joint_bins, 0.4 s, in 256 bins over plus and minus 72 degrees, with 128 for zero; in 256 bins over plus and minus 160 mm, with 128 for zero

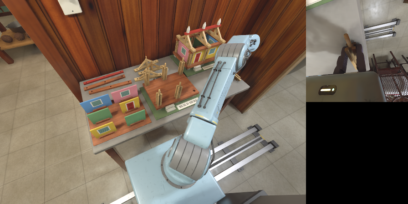R joints 52 66 -23 49 -1 82 88, 409 -601 6, 0 1 -100, -3 -100 -1, 21. Torso joints 422. Base. Camera 6 154 611, 53 -24 -81, -42 -91 0

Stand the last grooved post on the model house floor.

128 119 131 135 128 132 119 1 128 128 128 128
